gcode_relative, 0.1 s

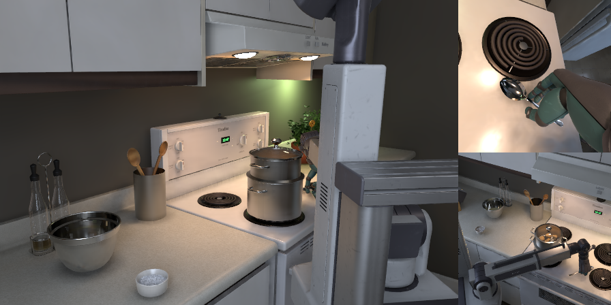R 717 -35 20, -1 40 -92, 5 -92 -40, 17, tips 15 31 122, 23 63 123, 6 63 123, -8 31 79, -18 32 71. Camera -775 485 538, 97 -11 -22, -11 -99 0

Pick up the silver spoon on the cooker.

G91 G1 X-0.3 Y2.4 Z0.1 A0.0 B0.0 C0.0 S17.2
